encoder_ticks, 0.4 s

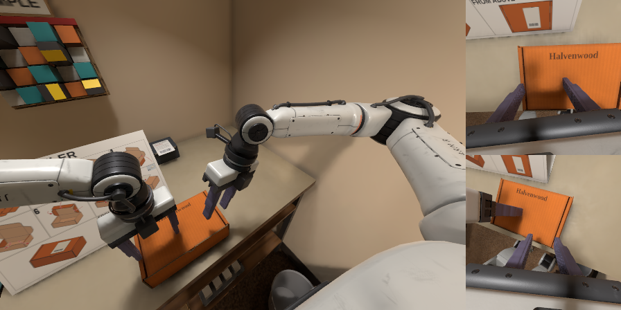R joints 94 51 -90 124 95 -72 55, 387 -104 960, 7 33 -94, 32 -90 -29, 50. L joints 109 19 -115 110 -83 70 -78, 400 61 903, 8 5 -100, 27 -96 -3, 89. Torso joints 356. Base. Camera 147 -38 1338, 71 -34 -62, -44 -90 0
3114,2626,1028,3455,3133,1230,2670,50,3293,2263,743,3299,1107,2842,1160,89,356,0,0,2048

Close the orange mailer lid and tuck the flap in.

3135,2462,983,3316,2951,1192,2497,50,3292,2261,734,3301,1103,2833,1166,90,356,0,0,2048
